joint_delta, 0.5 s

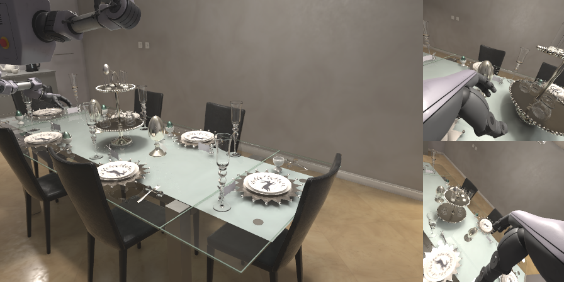R joints 62 98 134 -66 103 -135, 216 -313 809, 0 0 -100, 100 0 0, 96, tips 15 -12 123, 26 105 124, 5 106 125, -16 106 122, -40 102 103. L joints 9 28 75 75 -46 2, 550 352 271, 17 -73 -67, -97 -23 0, 66, tips 15 -6 125, 24 -87 125, 5 -87 125, -11 -40 66, -27 -38 59. Torso joints 786. Base. Camera -1013 -1297 791, 87 34 -35, 36 -93 0

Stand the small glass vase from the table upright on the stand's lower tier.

done
